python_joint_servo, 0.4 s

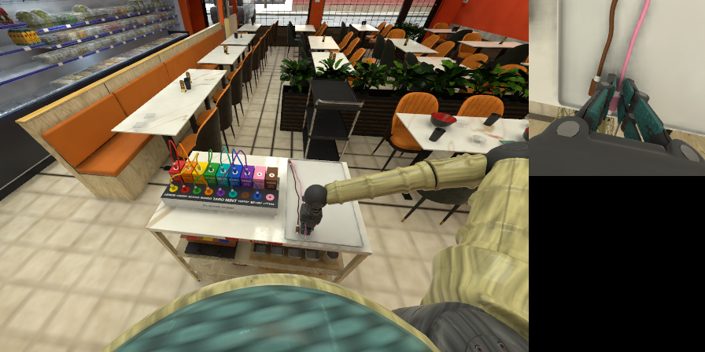R joints 95 63 52 131 68 64 92, 494 -278 928, 1 0 -100, -33 -94 0, 14. Torso joints 836. Base. Head -11 46. Camera 130 -17 1686, 68 -13 -72, -19 -98 0
arm.servo_j([1.654, 1.103, 0.913, 2.290, 1.182, 1.116, 1.608])
arm.gripper.move(0.014)
torso.move(0.836)
base.move(0.000, 0.000, 0.000)
head.move(-0.196, 0.801)

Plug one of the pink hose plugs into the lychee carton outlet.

arm.servo_j([1.731, 1.116, 0.927, 2.376, 0.982, 1.206, 1.729])
arm.gripper.move(0.000)
